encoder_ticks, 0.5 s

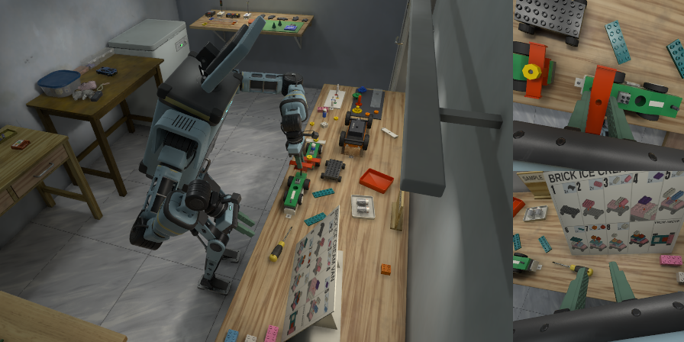R joints 7 50 57 130 -101 93 -3, 373 -492 255, 67 15 -72, 22 -98 0, 32. L joints 109 18 -91 105 -108 87 82, 471 18 126, 21 -2 -98, -11 -99 0, 25. Torso joints 421. Base. Camera 595 -1219 1127, -20 74 -64, 97 22 -4
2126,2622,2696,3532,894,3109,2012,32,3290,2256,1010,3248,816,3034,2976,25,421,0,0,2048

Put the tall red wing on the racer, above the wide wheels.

2126,2622,2696,3532,894,3109,2012,32,3287,2276,1008,3258,811,3029,2966,17,421,0,0,2048
